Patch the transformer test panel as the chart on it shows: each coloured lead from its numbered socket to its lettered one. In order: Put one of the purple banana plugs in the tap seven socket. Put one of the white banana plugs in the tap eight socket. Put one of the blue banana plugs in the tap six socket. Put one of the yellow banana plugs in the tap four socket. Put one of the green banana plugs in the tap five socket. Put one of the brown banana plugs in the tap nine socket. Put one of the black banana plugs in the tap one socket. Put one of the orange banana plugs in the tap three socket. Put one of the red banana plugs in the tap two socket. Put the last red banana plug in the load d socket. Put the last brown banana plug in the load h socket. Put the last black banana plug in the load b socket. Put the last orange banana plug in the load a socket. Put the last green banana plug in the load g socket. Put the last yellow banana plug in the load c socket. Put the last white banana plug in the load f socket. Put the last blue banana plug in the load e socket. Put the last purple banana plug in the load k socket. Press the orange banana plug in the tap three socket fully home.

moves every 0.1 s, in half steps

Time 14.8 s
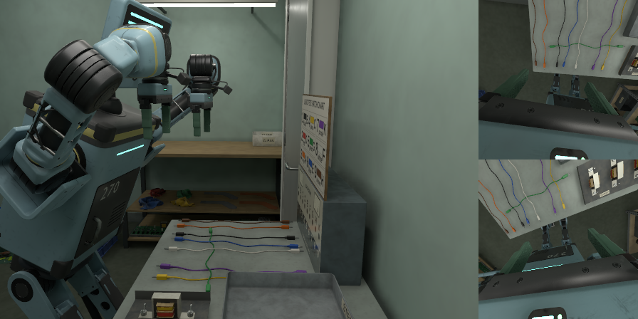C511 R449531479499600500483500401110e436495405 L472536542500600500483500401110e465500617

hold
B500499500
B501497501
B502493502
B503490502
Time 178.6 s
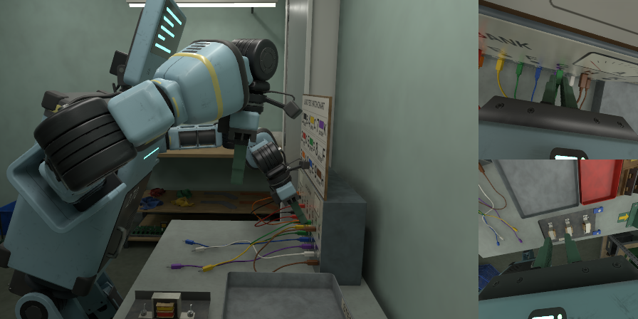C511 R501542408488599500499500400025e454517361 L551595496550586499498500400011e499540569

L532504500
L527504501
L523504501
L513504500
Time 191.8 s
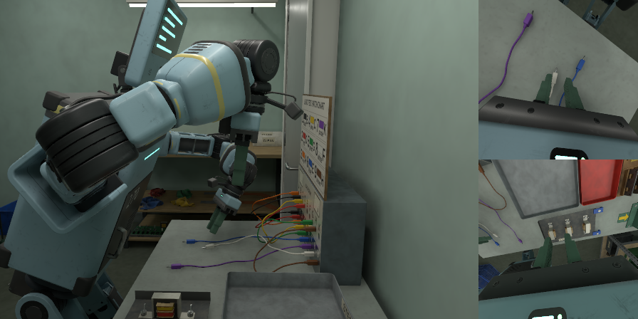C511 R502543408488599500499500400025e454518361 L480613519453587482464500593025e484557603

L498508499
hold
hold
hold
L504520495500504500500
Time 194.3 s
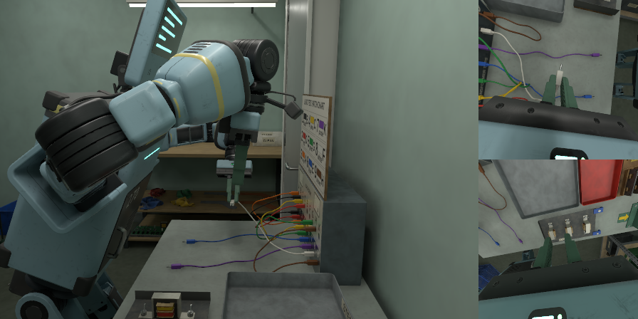C511 R502543408488599500499500400025e454517361 L499586515499586449400501502011e475542616

L560474490499412502500
L567486488497412501500
L571498488499412502500e533492464
L576500487500410500500e545506452
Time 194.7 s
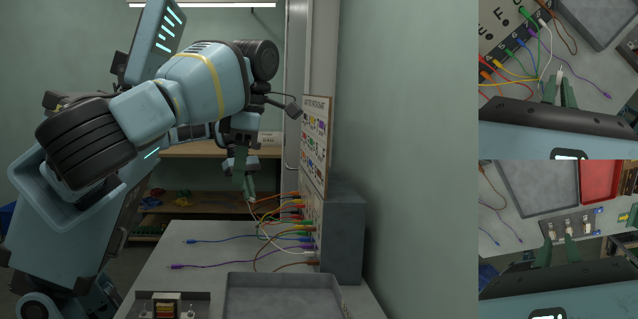C511 R502543408488599500499500400025e454517361 L514583512530586459419500442011e478537612

L580500488500406500500e552502437
L582502487497404501500e554494425
L587502486497402501500e555490411
L586516488499408502500e551498403
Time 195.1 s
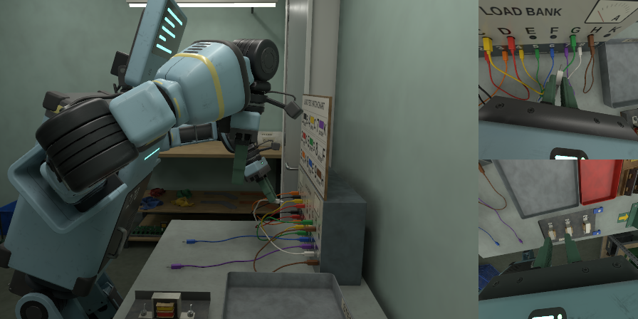C511 R502543408488599500499500400025e454518361 L532584510549586487476499403011e490537596

L577546492500438500500e536518423
L566568497500468500500e521534454
L552554500e512528477
L540526501
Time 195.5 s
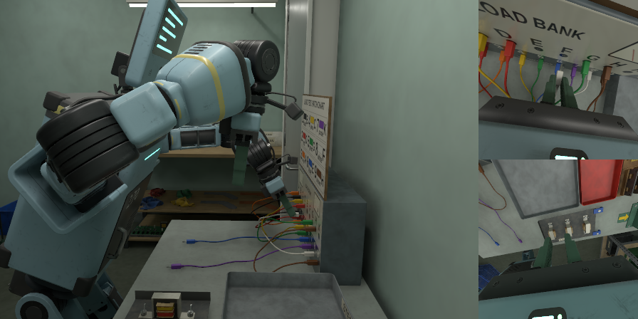C511 R502543408488599500499500400025e454518361 L545594509551586499498500400011e495542584

L521504501
L506502500
hold
hold
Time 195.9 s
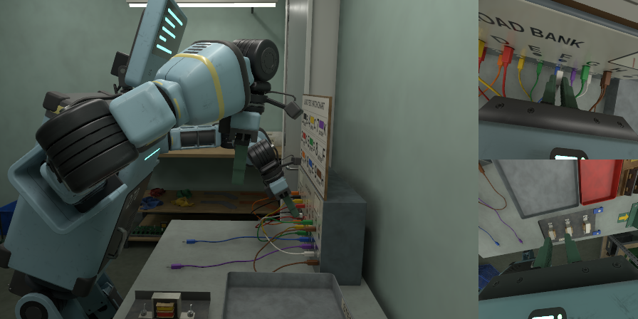C511 R502543408488599500499500400025e454518361 L547595509551586498498500400011e495542583

hold
L504504499
L509506499
L511506497
L511502497
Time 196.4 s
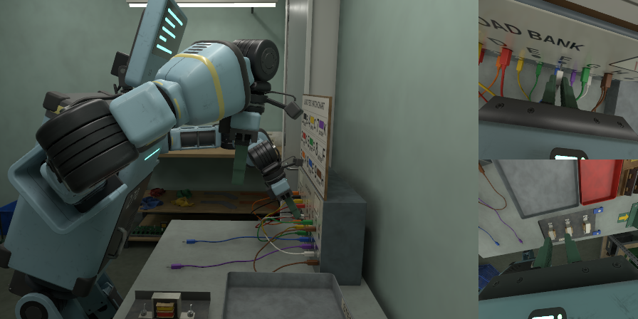C511 R502543408488599500499500400025e454518361 L548595508551586498497500400011e496543583

L511500499
L513498500
hold
L506502500
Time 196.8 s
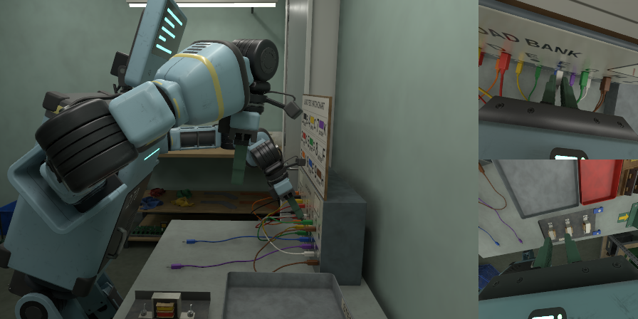C511 R502543408488599500499500400025e454518361 L550595508551586499498500400011e496543582

hold
hold
L511502499
L519502500
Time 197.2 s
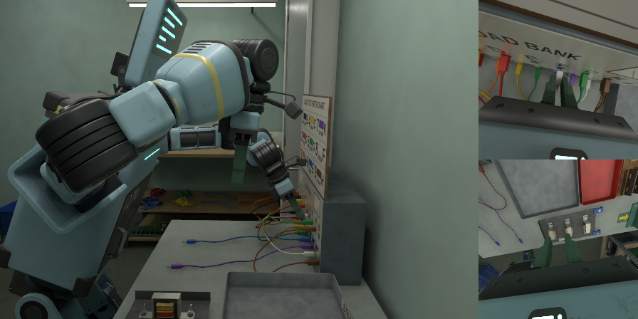C511 R502543408488599500499500400025e454518361 L551595508551586499498500400011e496543582

L525502500
L530502499
L525502500
L521502501
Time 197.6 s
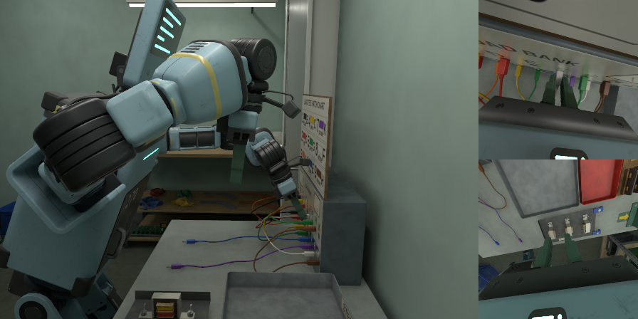C511 R501542408488599500499500400025e454518361 L552595508549587499497500400011e496543580

L510502501
L500502500
L497502501
hold
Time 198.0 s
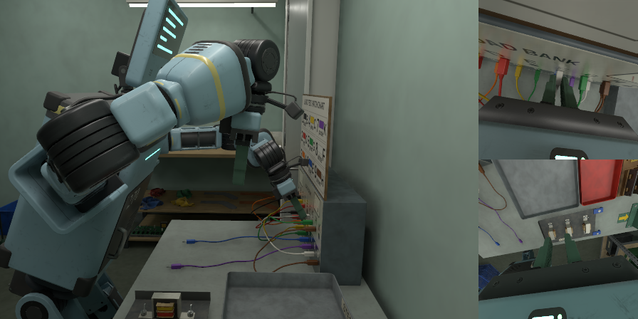C511 R502543408488599500499500400025e454518361 L552595508551586498497500400011e496543581

hold
hold
L498502499502500501511
hold
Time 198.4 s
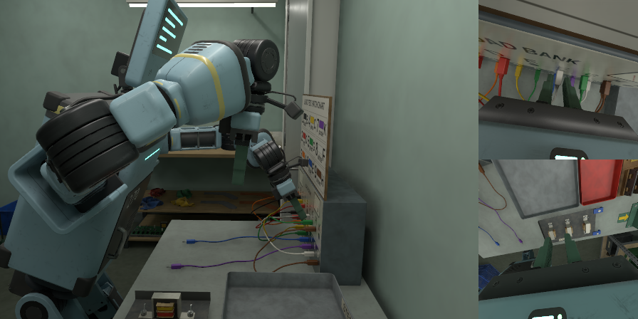C511 R502543408488599500499500400025e454518361 L552596508551586499497500400022e496544581

hold
hold
L497496501
L487484500
L472470501500500500503e494476511
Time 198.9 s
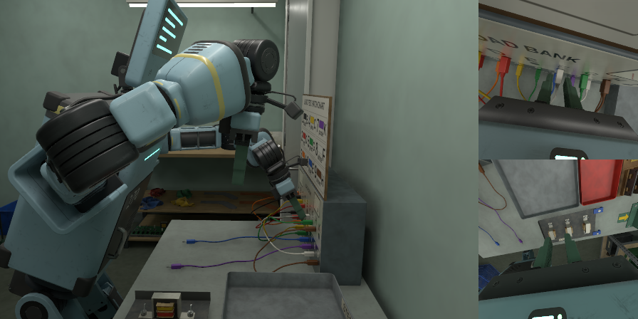C511 R502543408488599500499500400025e454518361 L551594508551586499497500400022e496543582

L460458501498504499500
L448452504498514499500
L427468512500542500500
L412480519503572499500
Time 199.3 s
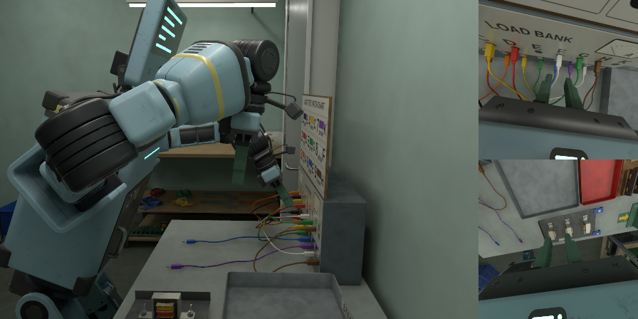C511 R502543408488599500499500400025e454517361 L539586509550586491483500401025e493538590

L401492526503590499500e442502605
L397496525500596500500e435506601
L398498523500596500500e433508587
L402496522500594500500
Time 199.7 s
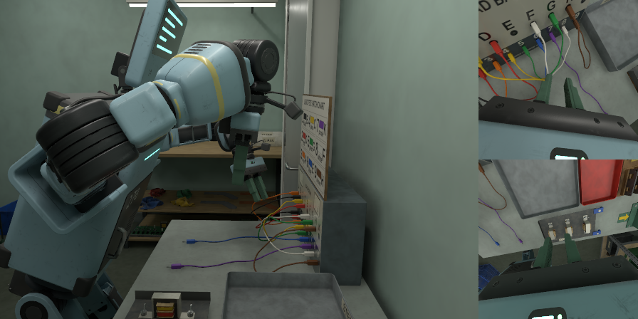C511 R502543408488599500499500400025e454518361 L518585515534586462425500434025e480539611

L406500522500590500500
L408510522502590501500
L411520521502594501500
L413534520502594501500
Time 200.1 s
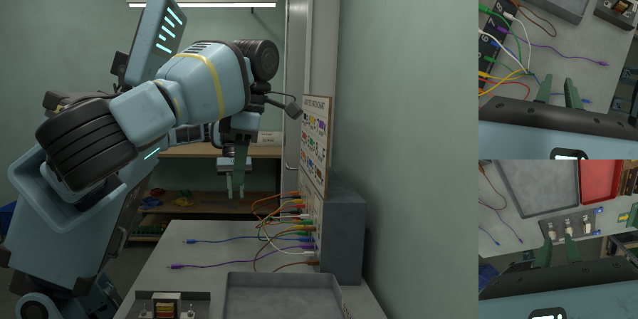C511 R502543408488599500499500400025e454517361 L498586520503587450400501495025e470543620

L413546520500596500500e494526504
L413552520500598500500e506526494
L413556520500598500500e518530483
L413558520500598500500e525532475
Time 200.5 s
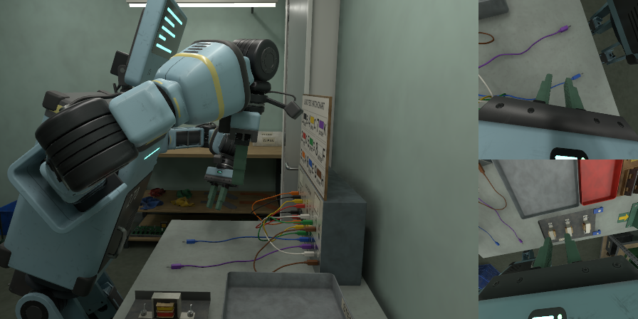C511 R502543408488599500499500400025e454517361 L480597524470587460421501562025e471549619

L420560518502596501500e535534463
L436564515501592498500e541534452
L456562511500576500500e538534454
L479548506500552500500e529526463
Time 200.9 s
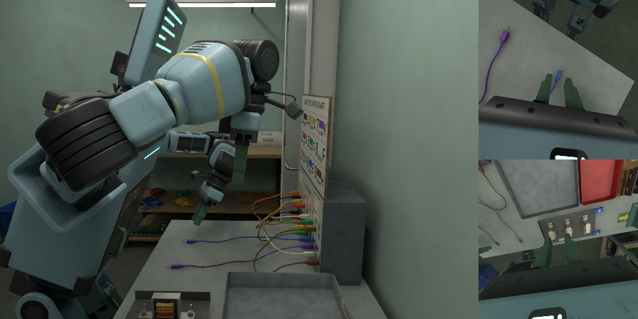C511 R502543408488599500499500400025e454517361 L466610527451586487475500597025e479556611

L493528502501530498500
L497512501
hold
hold
